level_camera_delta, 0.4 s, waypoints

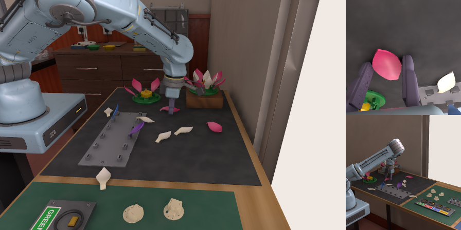R -6 310 671, -9 100 0, -9 0 -100, 44. Camera 324, 0 44 90, 100 0 0

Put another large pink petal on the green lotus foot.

R500500500500500500476
